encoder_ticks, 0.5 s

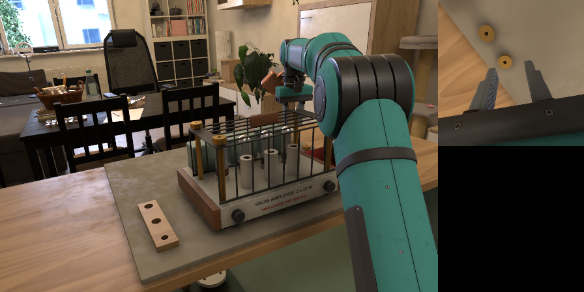R joints 50 35 56 0 88 -12, 660 -716 98, 0 1 -100, 62 78 0, 38. Camera 146 176 399, 65 -67 -35, -73 -68 -6
2618,2450,2689,2050,3054,1916,38

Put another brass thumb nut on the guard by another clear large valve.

2627,2469,2694,2051,3027,1799,38
